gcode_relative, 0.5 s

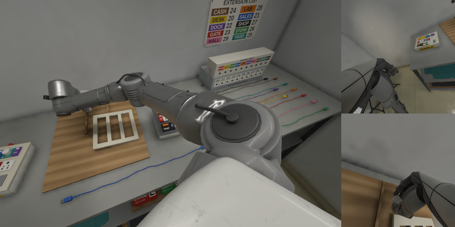R 824 -250 74, 0 0 -100, 59 -81 0, 19, tips 16 34 134, 26 69 135, 7 69 135, -11 43 65. L 406 563 309, 0 0 -100, -100 0 0, 104, tips 9 10 133, 25 -112 135, 6 -113 135, -11 -113 131. Base. Head -52 46. Camera 105 -62 641, 42 -55 -72, -79 -61 0

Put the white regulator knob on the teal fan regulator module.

T1 G91 G1 X-82.2 Y-73.2 Z26.5 A0.5 B-0.2 C4.6 S4.2
T1 M100 (thumb) 0.0 -3.0 1.2
T1 M100 (index) -0.3 2.3 1.2
T1 M100 (middle) 0.2 2.4 1.7
T1 M100 (ring) 0.0 2.1 -4.6
T2 G91 G1 X-0.3 Y-0.8 Z0.5
